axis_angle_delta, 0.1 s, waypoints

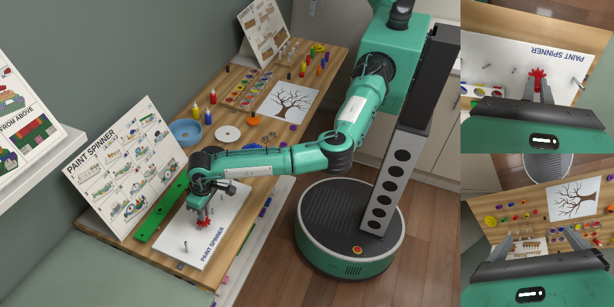R 408 -191 359, 0 0 -100, 0 100 0, 110. L 409 835 83, 0 0 -100, 0 100 0, 13. Base. Camera -9 1470 1050, 33 -65 -68, -89 -45 0

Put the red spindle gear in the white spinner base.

right position: 0.0 0.0 0.0; rotation: 0.73 -0.68 -0.05 0.1
left position: 0.0 0.0 -1.8; rotation: -0.83 0.56 -0.04 0.3; gripper: 0.0
base: 0.0 0.0 0.0
